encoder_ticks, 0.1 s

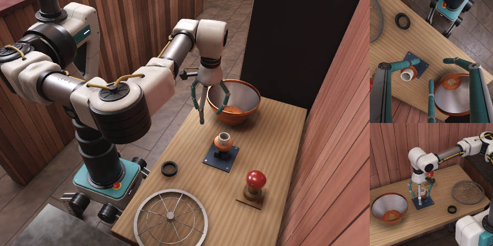R joints 104 20 -91 114 99 -89 2, 491 54 140, -1 0 -100, -2 100 0, 73, tips 0 -43 199, 37 22 199, -37 21 199. Torso joints 292. Camera 665 -624 793, -25 66 -71, 94 35 0
3226,2275,1013,3343,3169,1037,2075,73,0,-43,199,37,22,199,-37,21,199,292

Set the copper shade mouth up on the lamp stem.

3222,2151,1035,3194,3166,1014,1797,74,0,-43,199,38,22,199,-38,21,199,293
